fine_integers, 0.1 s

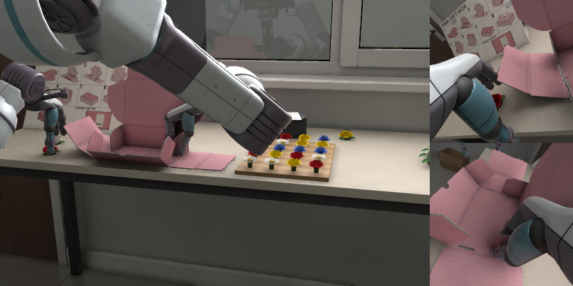R 776 -86 773, -20 6 -98, 20 98 2, 0, tips 24 48 153, 29 66 155, 6 65 152. L 655 259 816, 17 6 -98, -92 -34 -17, 106, tips 21 5 153, 30 -121 154, 6 -123 154. Base. Camera -550 -611 1199, 92 28 -28, 29 -96 -2
77562,-8630,77296,-2918,-29208,-637,0,2367,4822,15343,2899,6570,15544,605,6455,15161,65544,25878,81641,-24594,17116,-1579,10629,2132,489,15332,3012,-12110,15440,568,-12251,15424,0,0,0

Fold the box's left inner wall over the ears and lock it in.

77413,-8934,74515,-2877,-28804,-379,0,2349,7052,14522,2870,4974,14916,626,6125,15139,65882,22065,80937,-24742,16163,-1747,10651,2132,584,15337,3021,-12126,15419,568,-12105,15419,4,-5,0
